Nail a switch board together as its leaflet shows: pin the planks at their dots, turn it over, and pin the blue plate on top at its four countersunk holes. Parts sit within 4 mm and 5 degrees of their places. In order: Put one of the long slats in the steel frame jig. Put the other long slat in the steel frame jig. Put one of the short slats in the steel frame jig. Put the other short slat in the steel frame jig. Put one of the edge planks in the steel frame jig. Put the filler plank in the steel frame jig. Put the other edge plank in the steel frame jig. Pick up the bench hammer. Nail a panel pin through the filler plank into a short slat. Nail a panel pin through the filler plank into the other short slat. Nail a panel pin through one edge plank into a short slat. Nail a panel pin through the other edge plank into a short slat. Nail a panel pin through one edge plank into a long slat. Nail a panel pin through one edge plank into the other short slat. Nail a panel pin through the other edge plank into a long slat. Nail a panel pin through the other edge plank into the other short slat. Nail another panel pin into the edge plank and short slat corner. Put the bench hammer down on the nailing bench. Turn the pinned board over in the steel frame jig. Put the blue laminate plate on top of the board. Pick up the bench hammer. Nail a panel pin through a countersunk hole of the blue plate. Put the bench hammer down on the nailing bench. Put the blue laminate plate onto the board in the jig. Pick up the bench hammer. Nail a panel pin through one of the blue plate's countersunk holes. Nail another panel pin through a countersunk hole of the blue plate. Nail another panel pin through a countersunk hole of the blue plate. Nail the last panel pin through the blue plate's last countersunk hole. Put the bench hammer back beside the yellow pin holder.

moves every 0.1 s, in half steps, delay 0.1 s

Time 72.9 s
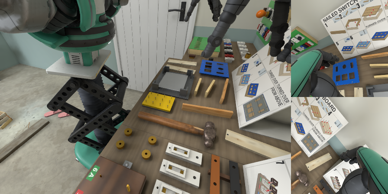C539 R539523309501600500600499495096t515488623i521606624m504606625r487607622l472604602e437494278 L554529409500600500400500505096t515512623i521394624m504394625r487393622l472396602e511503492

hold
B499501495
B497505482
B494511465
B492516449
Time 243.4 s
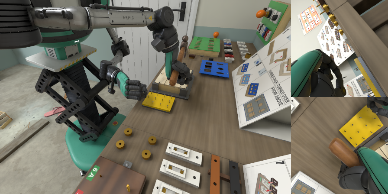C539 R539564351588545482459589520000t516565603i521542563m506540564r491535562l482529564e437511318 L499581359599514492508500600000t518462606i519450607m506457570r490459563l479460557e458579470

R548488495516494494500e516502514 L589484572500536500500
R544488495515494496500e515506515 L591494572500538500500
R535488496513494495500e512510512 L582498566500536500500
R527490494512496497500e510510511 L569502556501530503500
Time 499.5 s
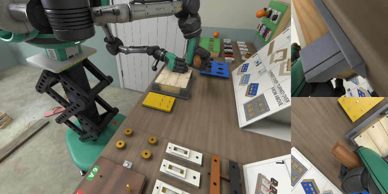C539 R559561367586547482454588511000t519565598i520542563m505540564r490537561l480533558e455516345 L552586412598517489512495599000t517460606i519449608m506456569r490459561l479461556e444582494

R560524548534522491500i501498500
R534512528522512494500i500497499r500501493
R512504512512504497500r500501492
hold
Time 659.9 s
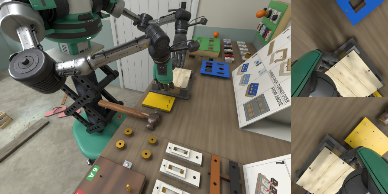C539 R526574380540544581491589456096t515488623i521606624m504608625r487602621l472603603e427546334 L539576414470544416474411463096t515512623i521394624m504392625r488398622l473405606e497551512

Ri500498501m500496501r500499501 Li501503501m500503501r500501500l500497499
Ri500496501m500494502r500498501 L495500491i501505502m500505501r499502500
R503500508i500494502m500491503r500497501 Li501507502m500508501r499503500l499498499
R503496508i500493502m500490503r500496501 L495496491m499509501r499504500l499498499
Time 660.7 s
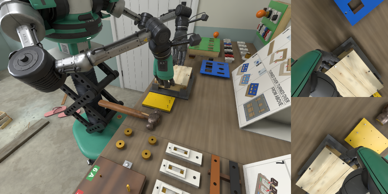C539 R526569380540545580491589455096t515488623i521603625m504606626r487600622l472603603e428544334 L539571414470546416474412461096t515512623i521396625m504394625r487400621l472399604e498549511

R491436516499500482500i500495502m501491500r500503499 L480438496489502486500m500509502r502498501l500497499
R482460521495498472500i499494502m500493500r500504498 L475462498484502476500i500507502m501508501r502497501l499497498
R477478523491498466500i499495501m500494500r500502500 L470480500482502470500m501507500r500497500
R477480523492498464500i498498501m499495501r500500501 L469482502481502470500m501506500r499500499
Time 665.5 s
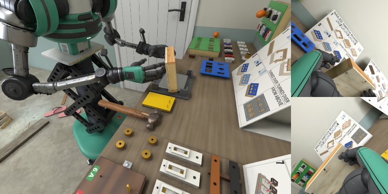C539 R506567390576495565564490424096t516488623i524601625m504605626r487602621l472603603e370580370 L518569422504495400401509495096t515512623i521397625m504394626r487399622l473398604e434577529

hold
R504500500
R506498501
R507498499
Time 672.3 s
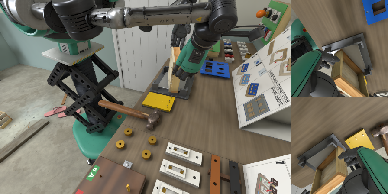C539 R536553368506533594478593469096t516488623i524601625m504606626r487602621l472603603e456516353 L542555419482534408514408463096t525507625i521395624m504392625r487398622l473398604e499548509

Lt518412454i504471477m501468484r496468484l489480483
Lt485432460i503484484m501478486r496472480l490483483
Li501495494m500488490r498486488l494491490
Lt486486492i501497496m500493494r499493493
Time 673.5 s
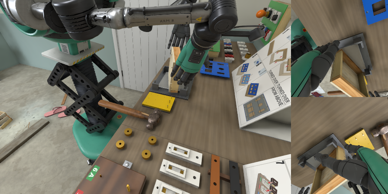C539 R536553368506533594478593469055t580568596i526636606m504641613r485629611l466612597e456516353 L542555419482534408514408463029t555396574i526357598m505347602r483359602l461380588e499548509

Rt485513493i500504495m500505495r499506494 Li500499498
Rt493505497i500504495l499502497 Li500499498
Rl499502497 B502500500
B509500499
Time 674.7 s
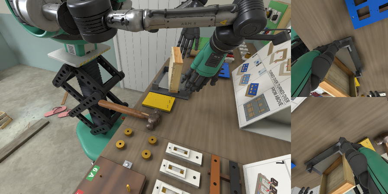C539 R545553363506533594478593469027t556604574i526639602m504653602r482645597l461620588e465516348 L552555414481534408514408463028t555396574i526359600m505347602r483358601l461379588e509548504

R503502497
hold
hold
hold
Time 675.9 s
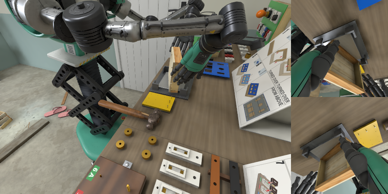C539 R539554376498520598471594481027t556604574i526639602m504653602r482645597l461620588e463522346 L543555410473520406523406474028t555396574i526359600m505347602r483359602l461379588e506553504

hold
hold
L500500500r499497496
R501502503499502502500 L502502496504498502500
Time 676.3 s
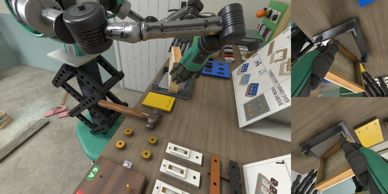C539 R539554377497519598471594481027t556604574i526639602m504653602r482645597l461620588e463522346 L542555410473519406524406475028t555396574i526359600m505347602r483358601l461379588e506554504

R506504507496506505500 L505504493507494503500
R509506508490510507500 L507506488511492505500
R511506509490512509500 L507506488513490506500
R509506508490510509500 L508504486512490507500
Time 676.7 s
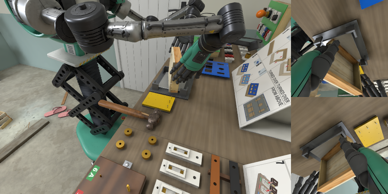C539 R540555378501523597467592479027t556604574i526639602m504653602r482645597l461620588e463522346 L543557408476523406527408471028t555396574i526359600m505347602r482358601l461379587e507553502

R509506510492508508500 L506504485510490507500
R507502514494506504500 L503502484507494503500
R504500515 L500502485
R501500512 L497500486r500497496
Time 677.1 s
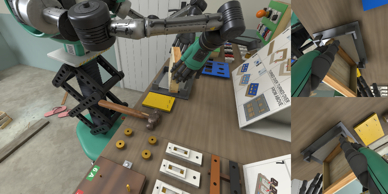C539 R542556381505528596462589476028t556604574i526639602m504654602r482645597l461620588e464521348 L545558405480529406532411466028t555396574i526359600m505347602r482358601l461379587e508552499

R499500506 Lr500497496
Rm500499501l500502498
R500500504502500501500r500499501l500502497 Lr500499497
Lr500499497
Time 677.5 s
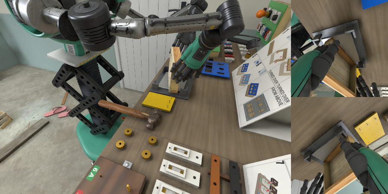C539 R542556382505528596462589476028t556604574i526639602m504655600r482646597l461621588e465521348 L544558404479529407531412465029t555396574i526359600m505346601r482356599l461378587e509551497

Rm500498502l499503496 Lm500501501r500499497
R499498502m500497503r500498502l499501498 Lr500499497l500499499
Rl499502497 Lr500499496l500500499
R501498503503502499500m500497504r500498502l500501498 L499500497496498500500m499501502
Rl500500499 L500498496496496500500l500499498
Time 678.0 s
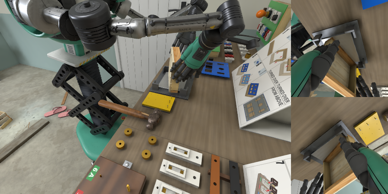C539 R542556382504528596461589475028t556604574i526640602m504654601r482645597l460621588e465521349 L544558404480529407531412465029t555396574i526359600m505346601r482354597l461378587e509551497

R500500504m500497504 Lr500502499
R499496506504506500500r500498502 L502496496497500501500m500502503r500500498
R496490505504510500500r500498503l499503496 L501490498496504500500r500500499
R494488504504514500500l499503495 L501488498496508500500r500500501l500500501
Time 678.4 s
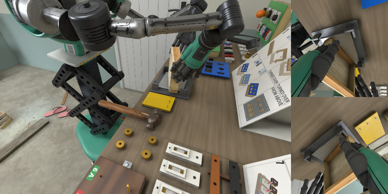C539 R542556382506528596461589476028t556604574i526640602m504654601r482645597l461620589e464522348 L545558404480528406532411466030t555396574i526359600m504343598r482354593l461377585e509551497

R489492504503518499500l499504495 L502490496496512500500m500504505
R487496505505520498500l500503496e462512453 L503494497496514500500m499505505r500501503l499501501
R485496504505520498500m499496504r500498502l500502497 L503496497496516500500m499505506r500501503l500503503
R485498504504520500500l500499500 L502496496496516500500r500502503l500501501
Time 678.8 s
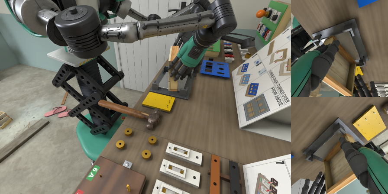C539 R541554382516527595459589481028t556604574i526640602m505655601r482646597l460622587e458524340 L545556404473527408529411465030t555396574i526359600m505343598r482353593l460377585e510550495

R484496506504522500500m499495505 L502496495496516500500m499507508r500502503e509484489
R486496507505522498500r500497503l499502498 L502498495496514500500r500502503l499499498
R488496508505520498500r500497503 L502496496496514500500m498507508l499499497e510480493
R490498507505514498500m498495506r500497504l499503496 L498498495496510500500m498508508r500502503
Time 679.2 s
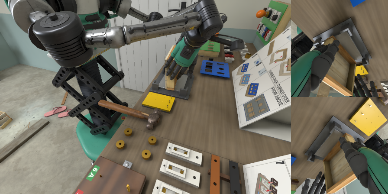C539 R539554382529526592458590488028t556604574i526640602m505654601r482646597l461620589e451525333 L546556404462526411525411463029t555396574i526359600m505345600r482354595l460379587e512546493

R495496507l500502497 L498496495r500502504l500498496
Lm499508508l501500499
Rm498494507r500496504 Lr501503504l501501500
Rr500496504 Lm498508508
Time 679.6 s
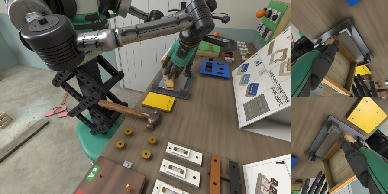C539 R537554382534526591457590490028t556604574i526640602m504655601r482646596l460622587e448526331 L546556404457526413522410462029t555396574i526359600m505346601r482354596l460379588e513544492

Rm499493507 L498498495497498503500m498508509r501504504l499497496
Rm499494506 Lm498509509r501502503l499496494
Rm499493507r500496504 Lm498508508r501501502l499496494
Ri501503496r500496504 Lm498507507r501501501l499497496
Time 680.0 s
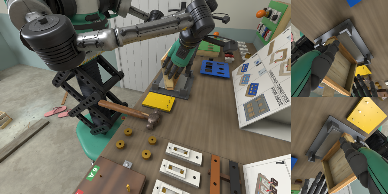C539 R537554382534526591457590490028t556604574i526640602m504654601r482645597l461622587e448526331 L546556404457526414523411461028t555396574i526359600m504347602r482355598l461380589e513544492

Lr501505505
Rr501496505 Lm498507508r501502501l500501500
L496496494l500498497
Rm499493508 Lm499506506r500500499
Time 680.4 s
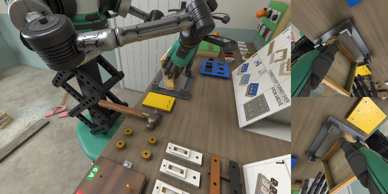C539 R537554382534526591457590490028t556604574i527640602m504654601r482645597l461622587e448526331 L546556405457527414523411461028t555396574i526359600m504348603r483357600l461380588e513544492

Li500501500m500507506r500499499l499497496
Lr501498498
Lm499507507
hold
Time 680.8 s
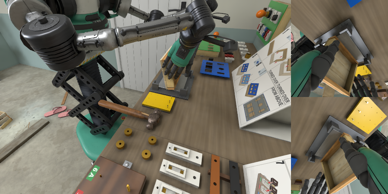C539 R537554382534526591457590490028t556604574i527640602m504653602r482645598l461622587e448526331 L546556404457527414523411461027t555396574i526362603m505347602r483355597l460380589e513544492

Rm499493507r500496504 Lr500501501
hold
Lr500501501
hold
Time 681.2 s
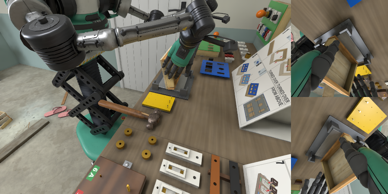C539 R537554382534526591457590490027t556604574i527640602m504653603r482644598l461622587e448526331 L546556404457527414523411461027t555396574i526362604m505346602r483354596l460380588e513544492

Rr500497503
Lr501501501
Rm498494506
Rr500498503 Lr501501500
Lr500501500
Rm499494506r501497503 Lm498508508
Rm500489511r502492508 Lm499508509r500499499
Lr500499499
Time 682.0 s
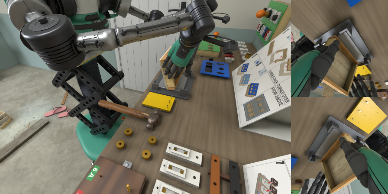C539 R537554382534526591457590490028t556604574i527640601m504653602r482645598l461622587e448526331 L546556404457526414523411461027t555396574i526362604m505346601r484355596l460379588e513544492

Rm500489510
Rm499491508r500495505 Lm499510510r500500499
Rr500496504
Rm498493507
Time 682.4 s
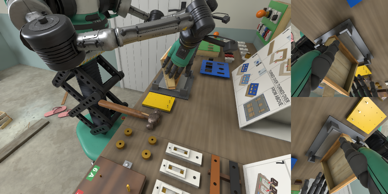C539 R537554382533526590457590490026t556604574i527640601m505650606r483641601l461622587e448526331 L546556405457527414523411461027t555396574i526362604m505345601r484353594l460379587e513544492

hold
hold
Rm499492507
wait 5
Li501495495m499513512r500508510
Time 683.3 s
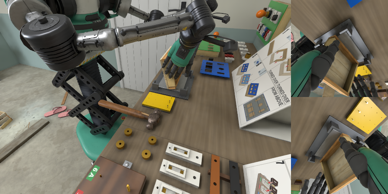C539 R537554382533526590457590490026t556604574i527640601m505650605r483642601l461622587e448526331 L546556405457527414522411461027t555396574i526362604m505346601r484353594l460379587e513544492

Lm499513513r500508509
Li501495495m499512512r500508509
Li501496494r500511510
R502496510505504498500 Li500497496r499511510
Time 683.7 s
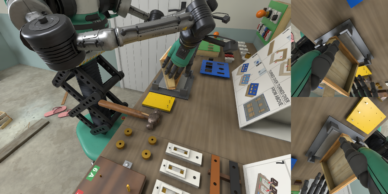C539 R537554382533527590457590489026t556604574i527640601m505650605r483642601l461622587e448526331 L546556405457527414522411461028t555396574i527358599m505348604r484357599l460379588e513544492

Li500500499m499510509r499511510
Li500501501m499510509r499511510
Li500501501m499510509r499511509
Lm499511509r500512510
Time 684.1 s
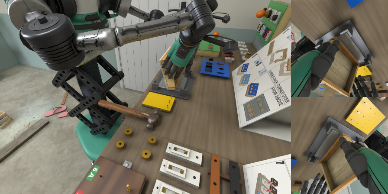C539 R537554381533527590457589489027t556604574i527640601m505651604r483643600l461622587e448526330 L546556405457527414522411460027t555396574i527357597m504351606r483361603l460379588e513544492

Lm499511509
Rr500494506
Lm499510508r500509507
Lm499511509
R503484512507504494500 L493488490493496501500
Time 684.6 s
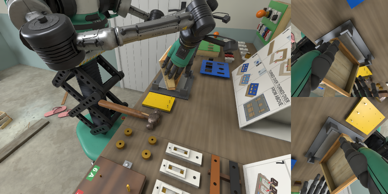C539 R537554381533528590456589489027t556604574i527640601m505651604r483644599l461622587e448526330 L546556405457528414522411460026t555396574i527357597m504354609r483363605l460379588e513544492

R501466512508504492500 L492470492489496500500e501496513
R496458514506504487500 L489460495485496494500e502492531
R491462516501504478500 L483464499482496486500e495500546
R486472518499504471500 L478474501478496480500e487514551
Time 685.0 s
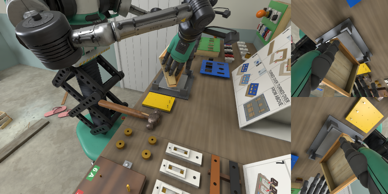C539 R536549382535527590461591488027t556604574i527640601m505652603r483644599l461622587e447524329 L546551406458527413518409463026t555396574i527357597m504354610r483364606l460379587e514542494

R483476519498504469500 L475478502477496479500
R481480518499504471500 L474482504477496479500
R481480518498502471500 L474484504477498479500r500508507
R481482518498502469500 L477484503477498479500r500509507
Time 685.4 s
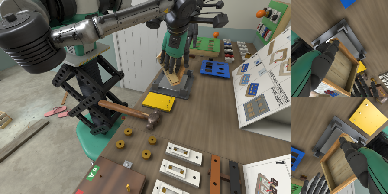C539 R532545383540526588478596482027t556604574i527640601m505652604r483644599l461622587e439524324 L542547408463524410502404473026t555396574i527357597m504355610r483364606l460379587e512543504

R480482520498502469500 L476486505476498481500
R479486519499502471500 L474488504477498479500m500510507e471530537
R480490520499500471500 L474494504477498479500
R480496520498498471500 L474498504477500479500m500509507
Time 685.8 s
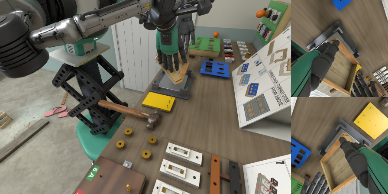C539 R528543384545524586496597475027t556604574i527640601m505652603r483644599l461622587e431524320 L539545411467520408486402483025t555396574i527357597m504356611r482366607l460378587e507547512

R480498520498498469500 L476504505476500481500
R480502520498498469500 L476506505476500481500
R481504518498498471500 L474508504477500479500
R481506518498498471500 L474508504477500479500
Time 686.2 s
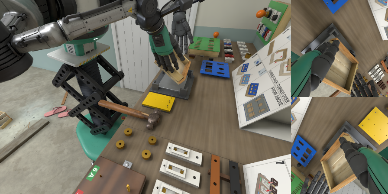C539 R524544386548522585514594468027t556604574i527640601m505652603r483643599l461622587e423525317 L535546413470515406471405494025t555396574i527357597m504356611r482366608l460378587e501550521

R481506518498496471500 L474512504477502479500m500509507r500508506
R479508519498496471500 L476514505477502479500r500508506
R479510519498496471500 L474514504477502479500r500508506
R479512519498494471500r501494506 L476514505477502479500
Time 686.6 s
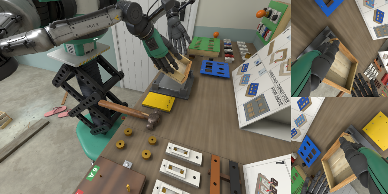C539 R520546387551519584531587461027t556604574i527640601m505652604r483643599l461622587e416526316 L532549416471510405455411504024t555396574i527357597m503357612r482367609l460378587e493553529

R480512520498494471500m500491509 L476516505477504479500r500507505
R481514518497494472500 L477518503477504479500
R481516518497494472500 L477520503477504479500r500506504
R484520517498494475500 L480522502479504482500
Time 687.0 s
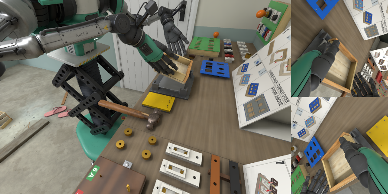C539 R517549388552517584546577456027t556604574i527640601m505652604r483643600l461622587e409527315 L528553418472504404441421514024t555396574i527357597m503357612r482368610l460378587e484554536

R486526516502492481500e480506500 L485528500483504488500
R492522514506494487500 L488524497487504494500r501505503
R497512512
Rr500495505 Lm501508506r500504503
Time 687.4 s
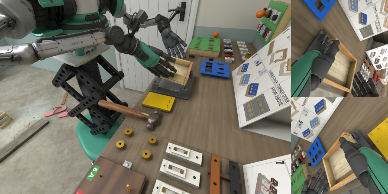C539 R514553389553514584554571454027t556604574i527640601m505652604r483643600l461622587e404528315 L527558420471500404434427519024t555396574i527357597m503358612r482368610l460378587e477556539

R501498513505494498500 Lr500504503
hold
hold
R500498511506496496500 L494498493m501509506
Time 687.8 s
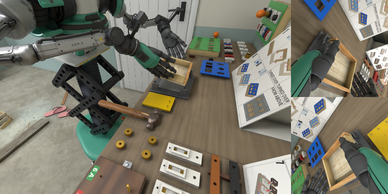C539 R514554389552515584554571454027t556604574i527640601m505651604r483643600l461622587e404528315 L527558420472500404434427519024t555396574i527357597m503357612r482368609l460378587e476556540

R500498509 L495500496493506501500
R500500509504496495500 L497502497491506500500
R499500508m500491508 L499502497m501507505
R499500508503498497500 L499502497r500503502
